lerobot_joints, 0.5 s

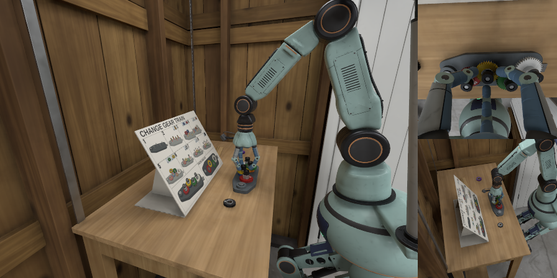R joints 6 2 127 2 40 114, 333 -34 62, 0 1 -100, -53 -85 0, 38, tips 0 -27 147, 24 13 146, -24 12 146. Torso joints 155. Base. Camera 215 714 404, 33 -90 -29, -94 -33 -2
{"j1.pos": 5.9, "j2.pos": 2.3, "j3.pos": 127.2, "j4.pos": 2.4, "j5.pos": 39.5, "j6.pos": 114.4, "grip.pos": 27, "thumb_x.pos": 0.0, "thumb_y.pos": -27.1, "thumb_z.pos": 146.5, "index_x.pos": 23.5, "index_y.pos": 13.4, "index_z.pos": 146.5, "middle_x.pos": -24.0, "middle_y.pos": 11.7, "middle_z.pos": 146.4, "t1.pos": 155.3, "forward.pos": 0.0, "left.pos": 0.0, "turn_left.pos": 0.0}

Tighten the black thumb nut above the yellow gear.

{"j1.pos": 6.1, "j2.pos": -2.5, "j3.pos": 124.6, "j4.pos": 2.1, "j5.pos": 46.8, "j6.pos": 114.6, "grip.pos": 25, "thumb_x.pos": 0.0, "thumb_y.pos": -25.7, "thumb_z.pos": 146.7, "index_x.pos": 22.3, "index_y.pos": 13.1, "index_z.pos": 146.9, "middle_x.pos": -22.1, "middle_y.pos": 12.5, "middle_z.pos": 146.5, "t1.pos": 155.3, "forward.pos": -0.1, "left.pos": -0.1, "turn_left.pos": 0.0}
